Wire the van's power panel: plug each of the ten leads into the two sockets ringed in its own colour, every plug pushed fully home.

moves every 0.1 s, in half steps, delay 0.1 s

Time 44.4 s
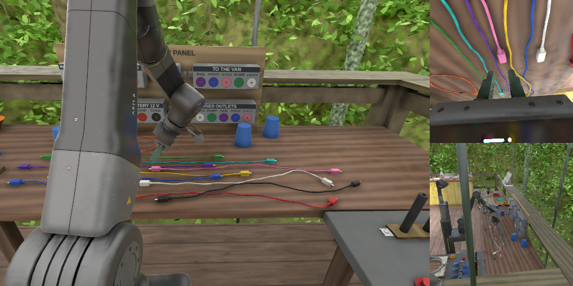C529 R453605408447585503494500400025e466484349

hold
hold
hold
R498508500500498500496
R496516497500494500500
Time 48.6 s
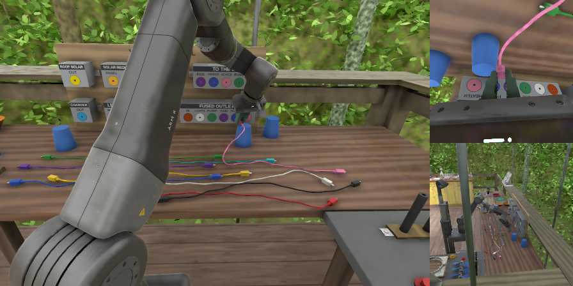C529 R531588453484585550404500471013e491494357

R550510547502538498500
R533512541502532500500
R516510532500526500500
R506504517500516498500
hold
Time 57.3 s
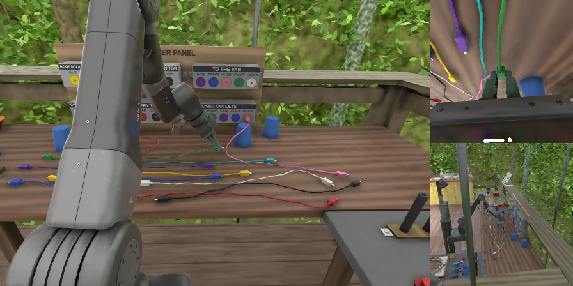C529 R508605432551585516469500595014e464491359

R496464516502462500500
R496464518500462500500
R495466520500464500500
R495468522500464500500
R493470525500462500500
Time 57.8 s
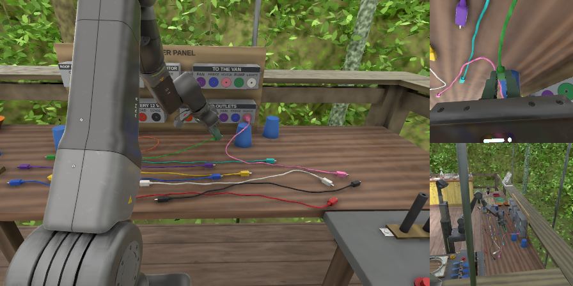C529 R507596437542585532439500579014e465486352

R492474529500462500500
R492478533502464500500
R491484535502464500500
R491490535500462500500
R489494535500462500500
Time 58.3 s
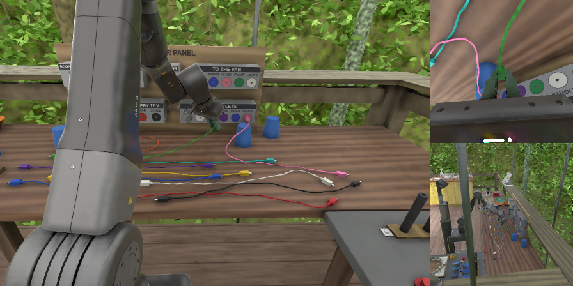C529 R505591446529585545416500554014e467485351

R491496537500464500500
R491498537500464500500
R491500535500462500500
R491500535500462498500
R492500531500462498500
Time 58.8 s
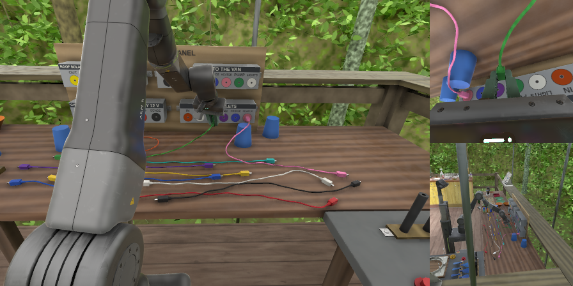C529 R502591457512584552403500523014e469488355

R492502527500462500500
R493502521500466500500
R494502515500472500500
R495500507500484500500
hold
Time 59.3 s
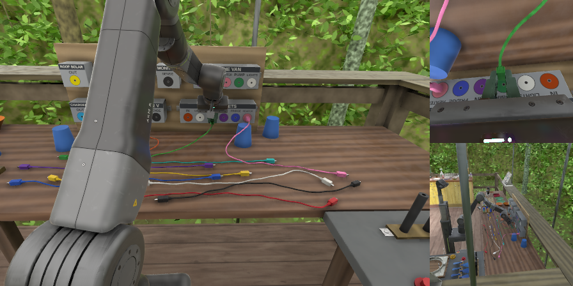C529 R501592462498585553400500497014e473491359

hold
hold
R500498512
R499498524502500500500
R498500528
R499498524
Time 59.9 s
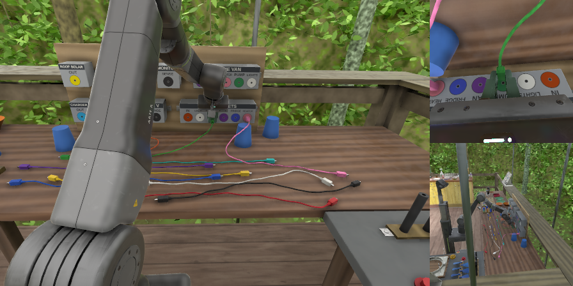C529 R501592466498584554400500496014e473493361

R498498518
R498496516
R498498514
R500498518504500499500
R499500520
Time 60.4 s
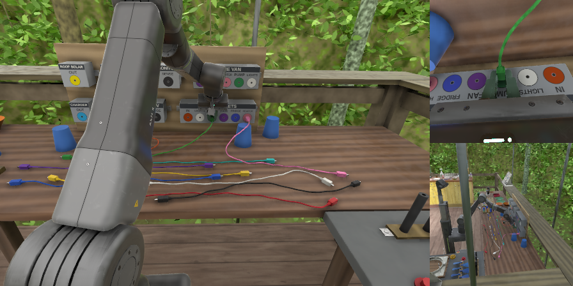C529 R500592470498585553400500496014e473495364

R501502522506500499500
R501502520
R500502516
hold
hold
R501500508
